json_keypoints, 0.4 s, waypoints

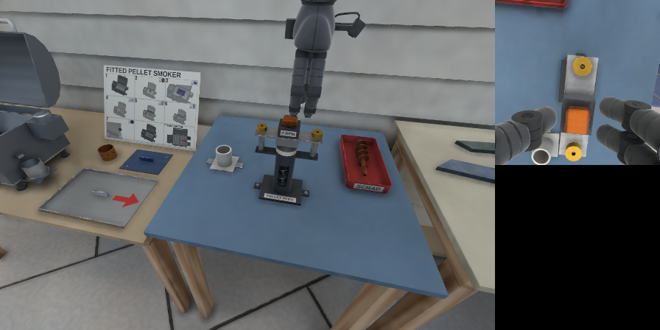R 615 95 285, 0 0 -100, -98 -20 0, 40, tips 0 -32 177, 15 30 178, -15 30 178. Base. Camera 133 28 508, 70 29 -65, 37 -93 0
{"arm": {"points": [614.6, 95.2, 404.5, 644.1, 101.1, 284.6, 585.6, 89.4, 284.4], "thumb": [0.0, -31.8, 176.8], "index": [15.2, 30.5, 178.0], "middle": [-15.2, 30.3, 178.5]}, "base": [0.0, 0.0, 0.000]}

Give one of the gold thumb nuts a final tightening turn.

{"arm": {"points": [601.5, 178.2, 385.9, 628.6, 189.8, 265.8, 574.1, 165.4, 266.0], "thumb": [0.0, -31.4, 176.5], "index": [15.2, 30.4, 178.7], "middle": [-15.2, 30.5, 178.4]}, "base": [0.1, -0.2, 0.000]}
